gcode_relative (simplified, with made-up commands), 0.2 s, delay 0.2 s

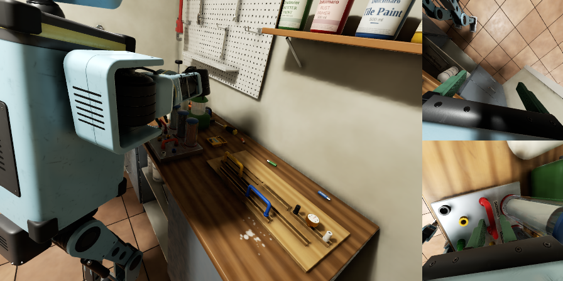R 484 20 75, 30 -18 -94, 80 -49 34, 31. L 253 447 197, 0 -1 -100, 0 100 -1, 110. Base. Camera -287 -562 538, 81 31 -50, 42 -90 12

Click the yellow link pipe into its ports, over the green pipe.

T1 G91 G1 X0.0 Y-2.4 Z24.6
